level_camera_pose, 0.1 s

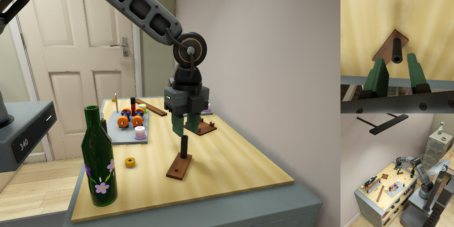R 41 209 428, 0 100 0, 88 0 47, 32. Base. Camera 317, 0 37 93, 100 -1 0
R510552357500600500588500547032 B500500500

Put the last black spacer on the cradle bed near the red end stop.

R510557357
